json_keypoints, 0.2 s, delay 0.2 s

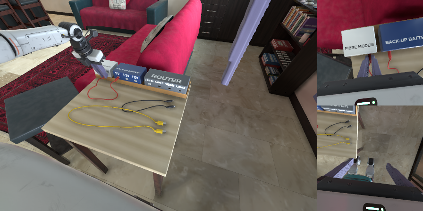R 364 -83 347, 0 0 -100, 0 -100 0, 128. L 596 529 56, 31 2 -95, 5 -100 0, 11. Base. Camera 144 29 483, 62 24 -75, 37 -93 0
{"right": {"points": [364.0, -82.7, 466.6, 364.1, -8.5, 346.7, 363.9, -156.5, 346.5]}, "left": {"points": [558.3, 527.2, 170.3, 596.6, 514.0, 56.3, 595.2, 544.6, 56.4]}, "base": [0.0, 0.0, 0.000]}

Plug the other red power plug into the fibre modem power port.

{"right": {"points": [363.5, -82.8, 466.6, 363.7, -8.6, 346.8, 363.5, -156.6, 346.5]}, "left": {"points": [556.8, 527.8, 170.6, 594.7, 502.9, 56.3, 592.2, 556.3, 56.4]}, "base": [-0.1, 0.0, 0.000]}
